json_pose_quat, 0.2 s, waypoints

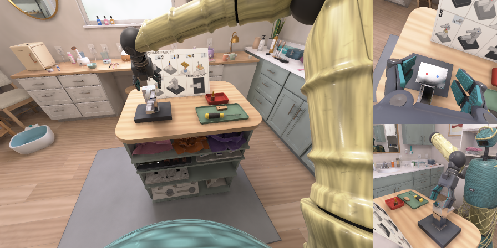R 772 135 179, 49 5 -87, 10 -100 -1, 91. Base. Camera 133 -34 463, 76 -2 -65, -4 -100 -2
{"arm": {"position": [0.772, 0.135, 0.179], "rotation": [0.015, -0.965, -0.045, -0.256], "gripper": 0.091}, "base": [0.000, 0.000, 0.000]}

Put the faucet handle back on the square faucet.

{"arm": {"position": [0.714, 0.098, 0.246], "rotation": [0.016, -0.966, -0.050, -0.253]}, "base": [0.000, 0.000, 0.001]}
